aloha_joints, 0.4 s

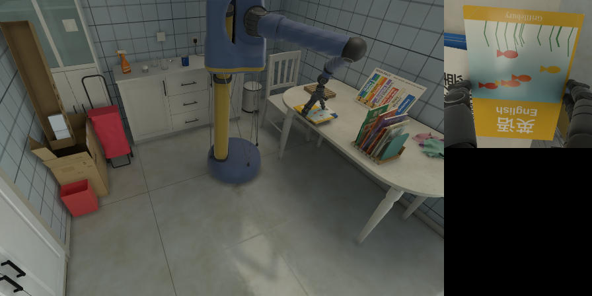R joints 88 37 -124 116 -58 -17 -44, 587 -191 800, 1 0 -100, -88 -48 -1, 152, tips 0 -101 172, 15 101 172, -15 101 172. Torso joints 817. Base. Camera -89 -1807 1754, -2 77 -64, 100 3 1
[1.530, 0.651, -2.161, 2.024, -1.020, -0.302, -0.766, 1.00, 0.000, -0.101, 0.172, 0.015, 0.101, 0.172, -0.015, 0.101, 0.172, 0.817, 0.000, 0.000, 0.000]

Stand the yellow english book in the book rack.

[1.545, 0.659, -2.190, 2.031, -0.997, -0.297, -1.067, 1.00, 0.000, -0.095, 0.175, 0.015, 0.096, 0.174, -0.015, 0.095, 0.175, 0.818, 0.000, 0.000, 0.000]
